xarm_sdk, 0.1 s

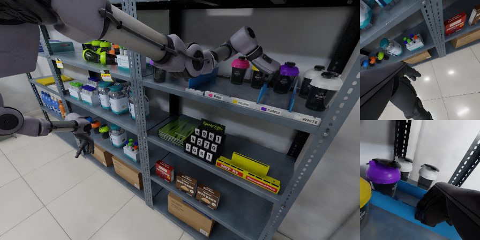R 662 -603 1321, 30 -14 -94, -20 -98 8, 0, tips 14 42 124, 21 54 126, 5 54 125, -12 43 56, -28 40 51. L 330 263 858, -50 0 -87, -85 -18 49, 96, tips 15 12 123, 26 -105 124, 5 -106 125, -16 -106 122, -40 -102 103. Base. Camera -137 -516 1529, 80 32 -50, 39 -92 3
right.set_servo_cartesian([661.6, -603.5, 1320.6, 174.9, -18.9, -10.2])
right.set_gripper_position(0)
right.move_thumb(14.3, 41.6, 124.1)
right.move_index(21.1, 54.4, 125.7)
right.move_middle(5.0, 54.1, 125.1)
right.move_ring(-11.8, 43.0, 55.6)
right.move_little(-27.6, 39.7, 51.3)
left.set_servo_cartesian([329.8, 262.7, 857.7, 150.6, 5.2, -81.1])
left.set_gripper_position(850)
left.move_thumb(15.0, 12.0, 123.1)
left.move_index(25.9, -105.4, 124.4)
left.move_middle(5.0, -106.2, 125.3)
left.move_ring(-16.1, -106.4, 121.7)
left.move_little(-39.7, -102.0, 103.2)
base.move(0.0, 0.0, 0.0)

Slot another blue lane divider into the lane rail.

right.set_servo_cartesian([664.7, -604.4, 1316.6, 174.8, -17.8, -10.2])
right.move_thumb(20.7, 74.2, 107.1)
right.move_index(19.1, 32.4, 114.7)
right.move_middle(5.0, 37.8, 116.1)
right.move_ring(-11.7, 43.1, 55.7)
right.move_little(-27.4, 39.8, 51.2)
left.set_servo_cartesian([329.9, 262.6, 857.7, 150.6, 5.2, -81.1])
base.move(0.0, 0.1, 0.0)
